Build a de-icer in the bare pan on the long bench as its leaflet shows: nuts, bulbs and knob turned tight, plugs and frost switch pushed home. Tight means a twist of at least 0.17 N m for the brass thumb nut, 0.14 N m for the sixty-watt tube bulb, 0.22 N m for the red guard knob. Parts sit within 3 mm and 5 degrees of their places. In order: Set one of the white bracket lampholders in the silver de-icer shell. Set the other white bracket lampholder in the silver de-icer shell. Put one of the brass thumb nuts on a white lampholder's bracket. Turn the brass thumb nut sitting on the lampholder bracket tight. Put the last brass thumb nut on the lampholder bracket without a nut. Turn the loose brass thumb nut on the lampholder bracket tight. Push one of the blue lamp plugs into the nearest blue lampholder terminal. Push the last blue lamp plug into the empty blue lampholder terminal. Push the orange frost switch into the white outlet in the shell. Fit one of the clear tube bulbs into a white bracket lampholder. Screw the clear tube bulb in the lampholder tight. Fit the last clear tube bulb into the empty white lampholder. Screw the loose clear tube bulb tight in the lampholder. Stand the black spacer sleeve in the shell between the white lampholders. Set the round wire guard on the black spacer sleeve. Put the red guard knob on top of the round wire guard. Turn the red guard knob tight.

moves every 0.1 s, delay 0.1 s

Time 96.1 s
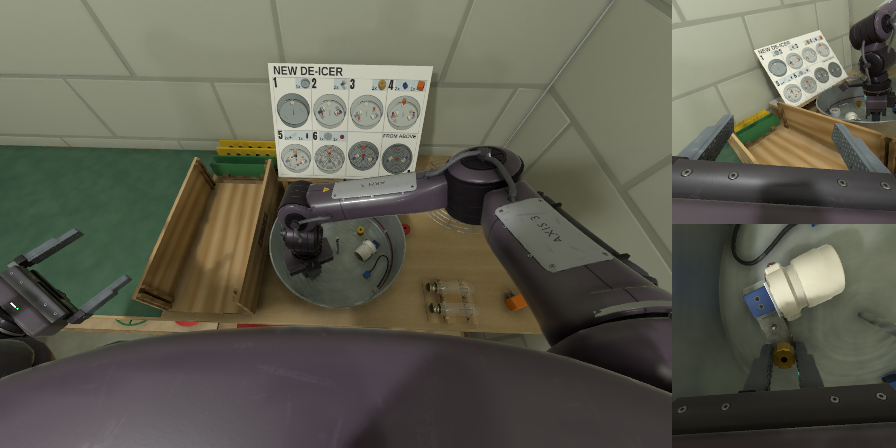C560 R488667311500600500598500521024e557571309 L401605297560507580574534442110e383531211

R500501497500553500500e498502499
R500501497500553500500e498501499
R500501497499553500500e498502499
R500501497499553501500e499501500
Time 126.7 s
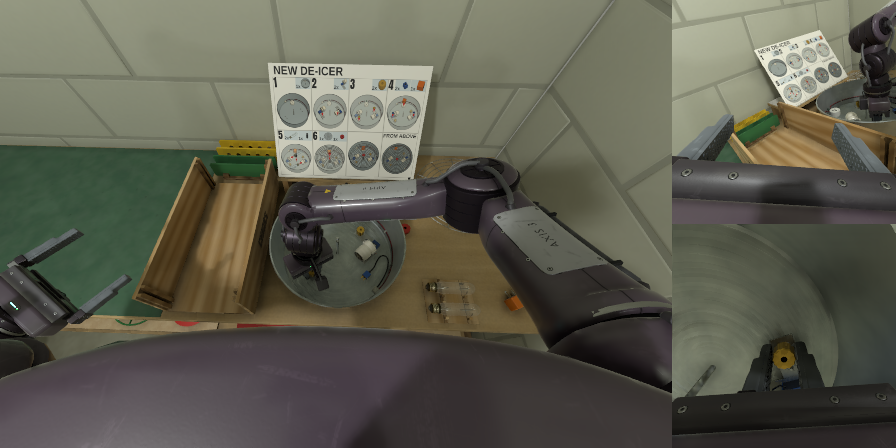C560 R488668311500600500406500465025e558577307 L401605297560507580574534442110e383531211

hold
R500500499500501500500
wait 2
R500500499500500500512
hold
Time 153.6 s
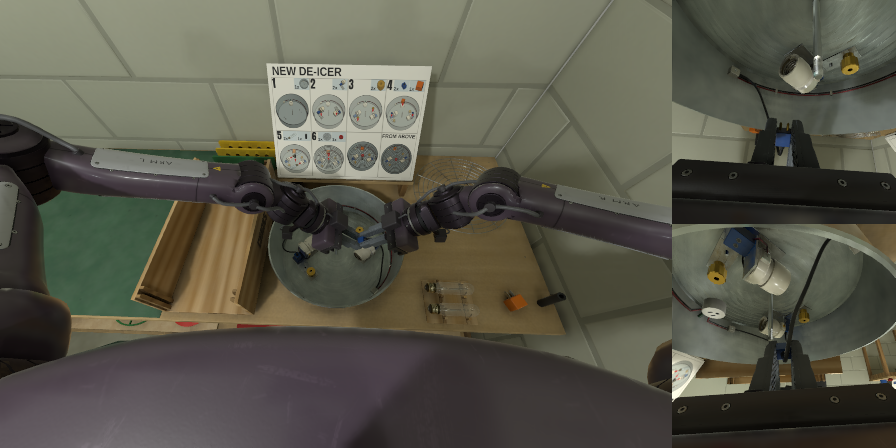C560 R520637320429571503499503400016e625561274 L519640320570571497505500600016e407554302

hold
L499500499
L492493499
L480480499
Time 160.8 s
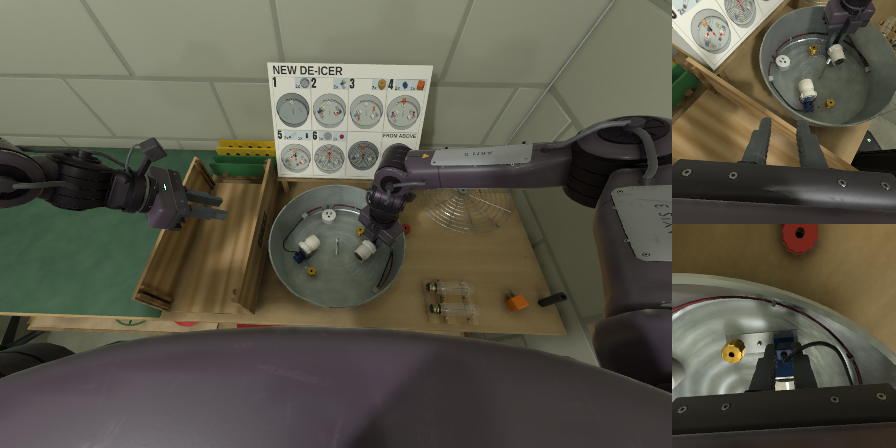C560 R533664332500600501569500427016e591557305 L445611326557576531547500412028e375555235

hold
hold
R501497499500500500510
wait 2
R501497499
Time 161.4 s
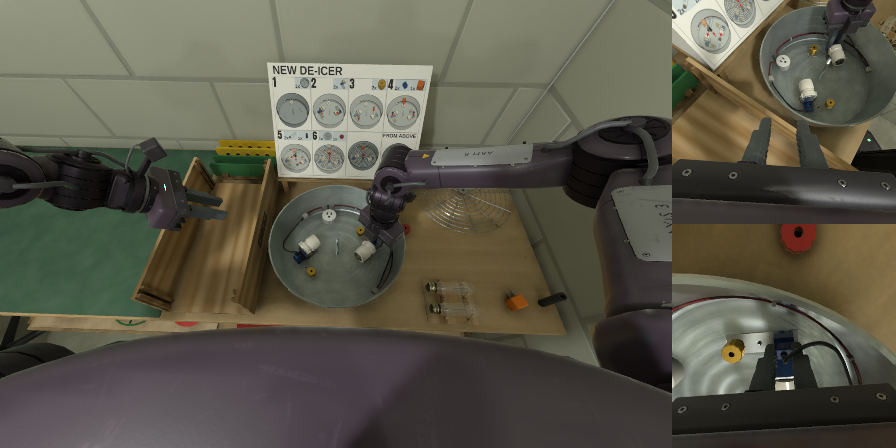C560 R533663332500600500568500427023e591557305 L445611326557576530547500412028e375555235

hold
hold
hold
hold
hold
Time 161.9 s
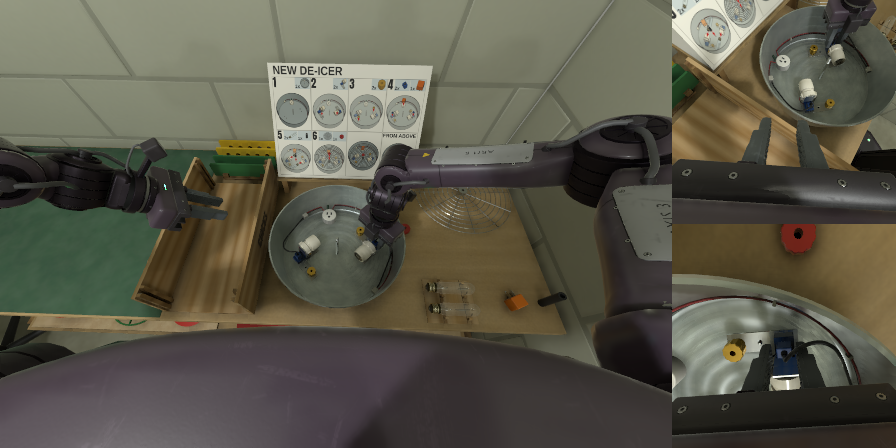C560 R533663332500600500568500427026e591557305 L445611326557576530547500412028e375555236

hold
hold
R501501499
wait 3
R500477499
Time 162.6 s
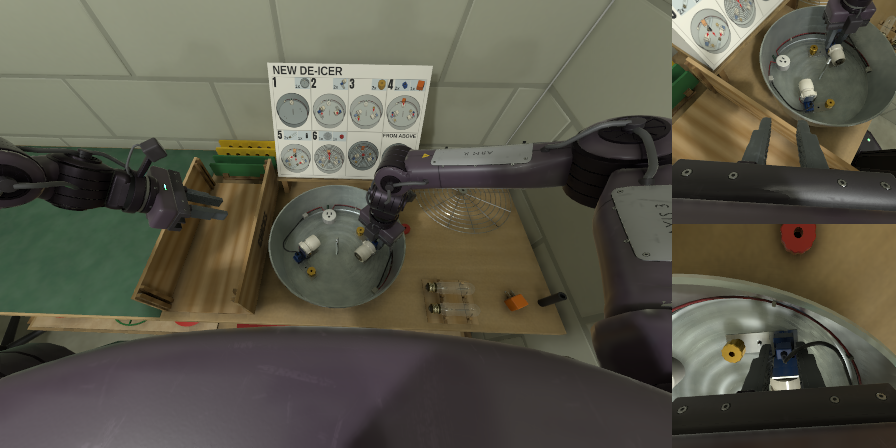C560 R533663332500600500569500427026e591557305 L445611326557576530547500412028e375555236

R501455499500498501500e508473498
R507453496500496500500
R514461493500494500504
R523472489500492500500
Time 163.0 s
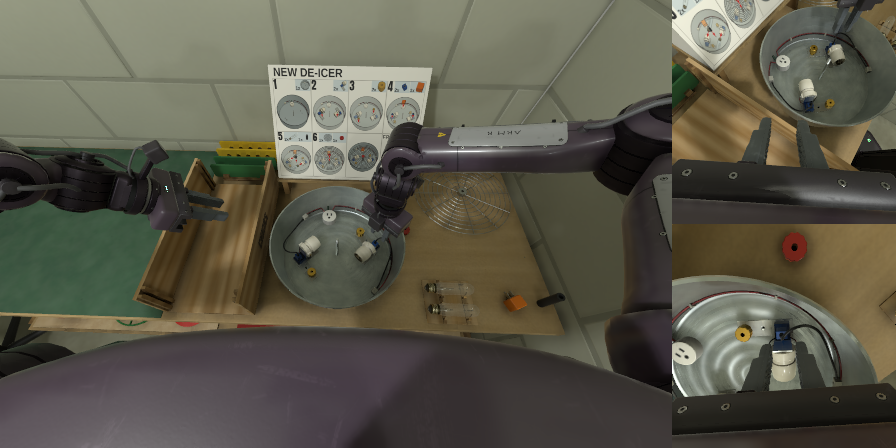C560 R536646331500600501573500431026e598547303 L445612326557576530547500412028e375555236

R532481486500489500506
R540491482499487500500
R545496480500485500503
R546499478500484500500
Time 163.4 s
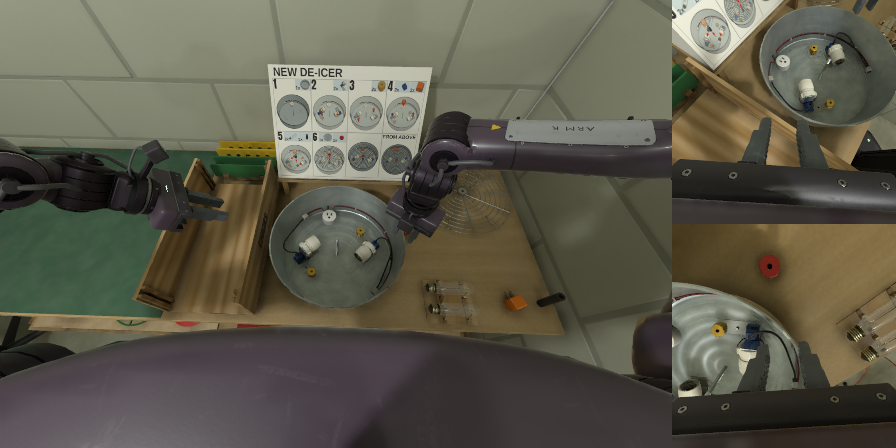C560 R552641324500600501585501447035e613543291 L445612326557576530547500412028e374555236

R547499478500484500503
R548500478500484500500
R548500478500484499503e528500457
R547500478499484499500
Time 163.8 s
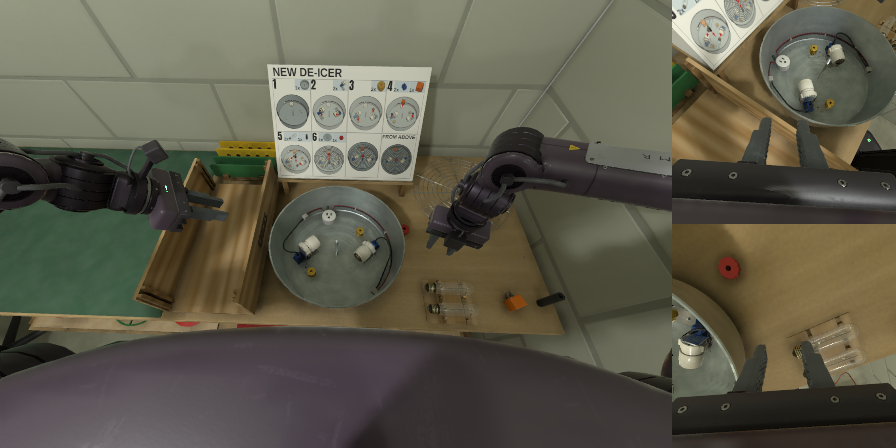C560 R573641315500600501595500469041e627544273 L445612326557576530547500412028e374555236

R547500478500484500500
R548500478500484500500
R547500478500484500505
R547500478500484500500
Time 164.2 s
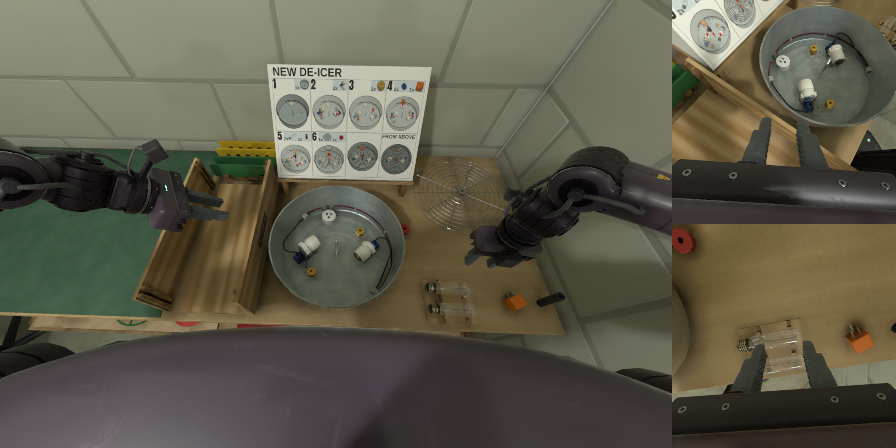C560 R594641306499600501600501494046e636548249 L445612326557576530547500412028e374555236

R546500479500484499503
R543502480500484499500
R539506482500485499500
R532511485500488499500
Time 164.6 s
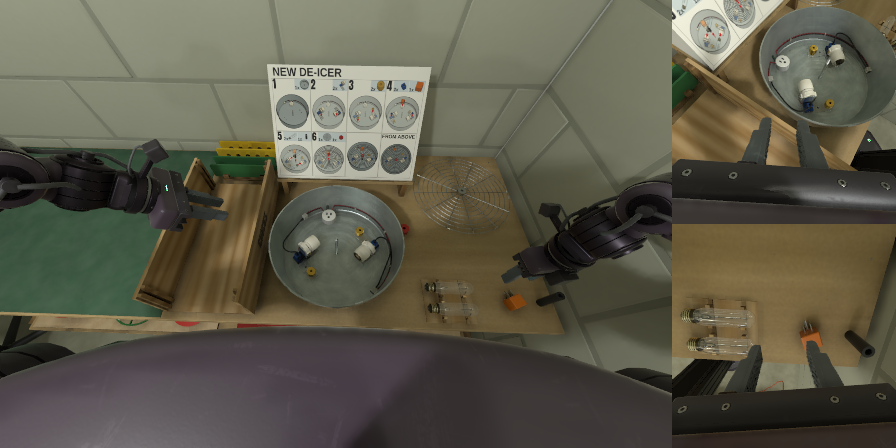C560 R613642297500600501598500517049e636554230 L445612326557576531547500412028e374555237

R524516489500490500500
R514522493500492500500
R506526496500494499500
R502525498500495499500
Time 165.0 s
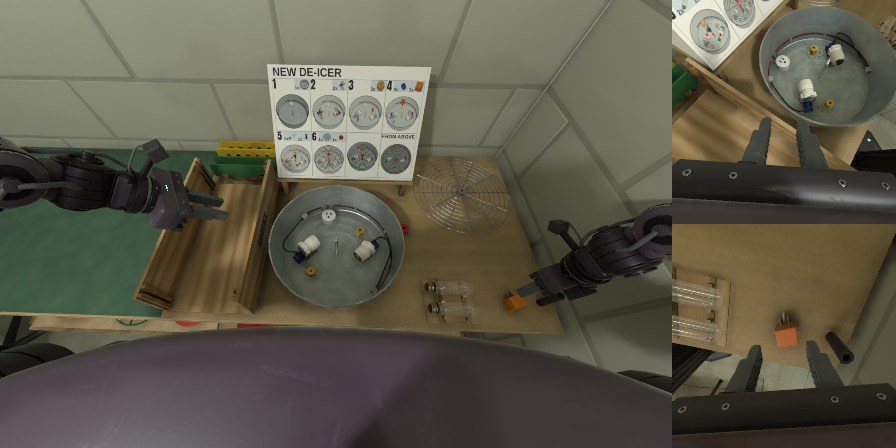C560 R620652294500600500595500530049e636554228 L445612326557576530547500412028e374555237

R500521499500497500500
R499514499500498500500
R500508499
R500503499
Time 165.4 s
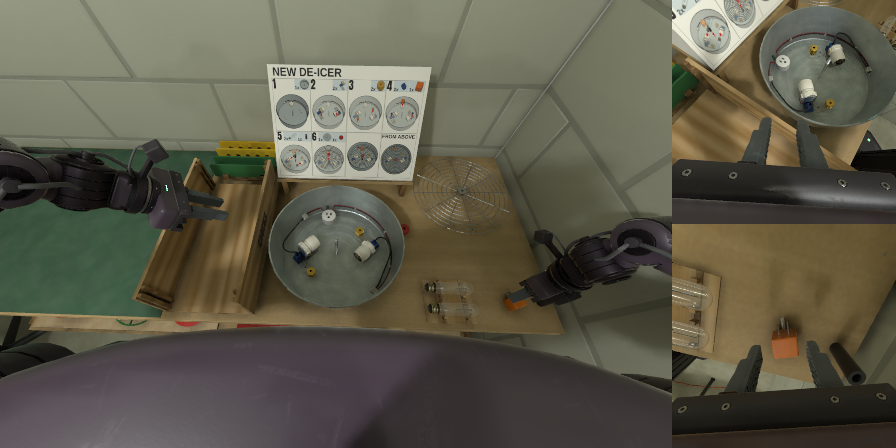C560 R621659294500600500594500533049e636553231 L445612326557576530547500412028e374555236

hold
hold
hold
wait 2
R499500500
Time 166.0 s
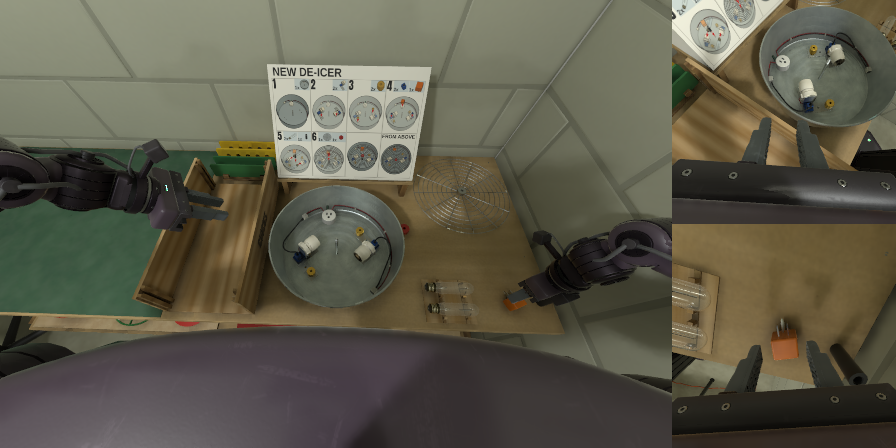C560 R621659294500600500594500533049e636553231 L445612326557576530547500412028e374555236

R498499500
hold
hold
hold
R501515499501497500500
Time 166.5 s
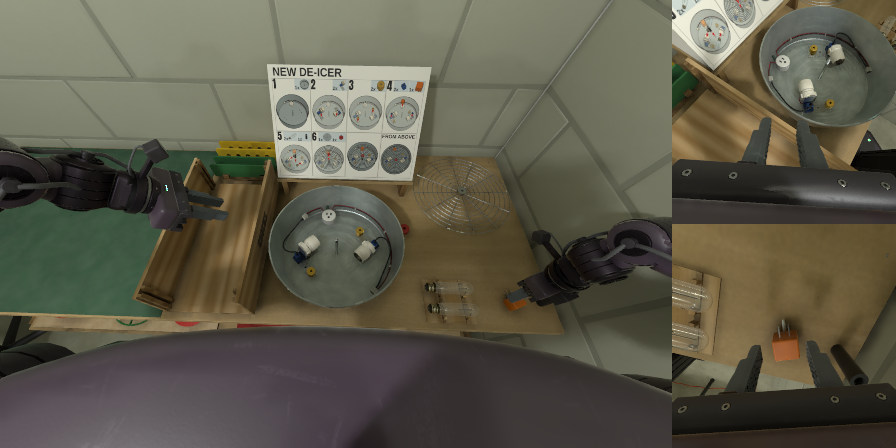C560 R620659294500600500594500533049e636553232 L445612326557576530547500412028e374555236

R501530498501495500500
R501529498500497500500
R500521499
R499511499
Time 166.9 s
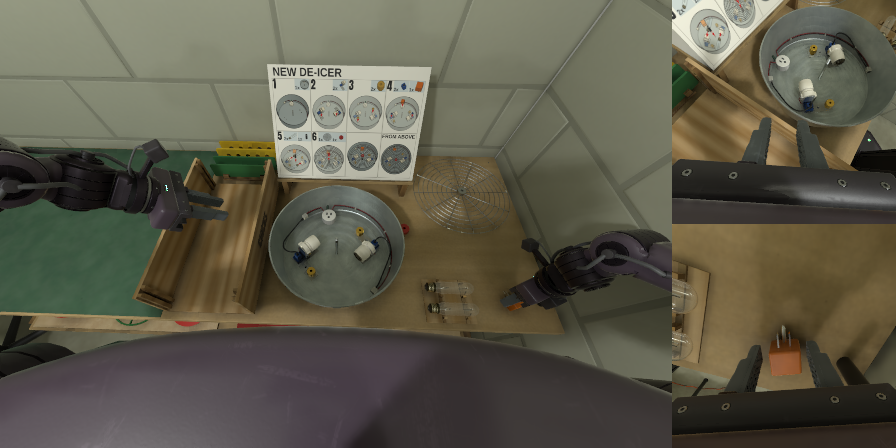C560 R621670294500600500593500538049e636553239 L445612326557576530547500412028e374555236

hold
hold
hold
R500499500500500500460
